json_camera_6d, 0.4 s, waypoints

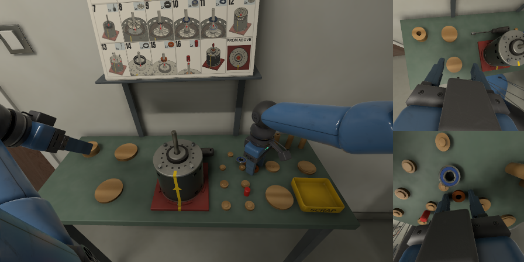R 206 125 647, 6 77 64, 73 -47 50, 46. L -305 35 459, 24 28 93, 94 18 -29, 66. Base. Camera 1314, -5 -77 -64
{"right": {"position": [0.206, 0.125, 0.647], "rotation": [-0.678, -0.436, 0.591, 0.733, -0.465, 0.497], "gripper": 0.046}, "left": {"position": [-0.305, 0.035, 0.459], "rotation": [0.253, -0.942, 0.222, 0.938, 0.183, -0.293], "gripper": 0.066}, "base": [0.000, 0.000, 0.000]}

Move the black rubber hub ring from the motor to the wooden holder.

{"right": {"position": [0.146, 0.051, 0.544], "rotation": [-0.633, -0.466, 0.617, 0.772, -0.437, 0.462], "gripper": 0.078}, "left": {"position": [-0.305, 0.035, 0.459], "rotation": [0.253, -0.942, 0.222, 0.938, 0.183, -0.293], "gripper": 0.066}, "base": [0.000, 0.000, 0.000]}
